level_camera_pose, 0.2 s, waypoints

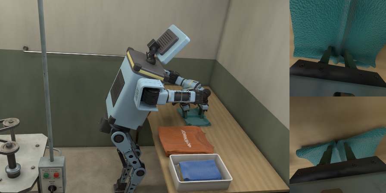R 460 1161 1883, 23 97 5, -21 0 98, 38. L 597 1162 1910, 1 100 -1, -18 1 98, 38. Base. Camera 1981, 5 47 88, 99 -11 0
R615790721523597505479500598038 L649791728501600499482501598038 B500500500

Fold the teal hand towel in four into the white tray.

R615791721523597505479500598037 L649792728501600499482501598037
